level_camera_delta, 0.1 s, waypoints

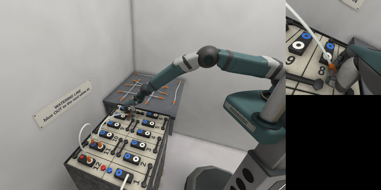R -98 610 687, -6 97 -24, -82 9 57, 3, tips 18 33 106, 18 58 108, 6 43 74. Base. Camera 1479, 0 54 84, 100 1 0

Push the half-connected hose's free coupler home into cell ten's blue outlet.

R500500499500501500498t502522487i505480484m500500498 B499500500
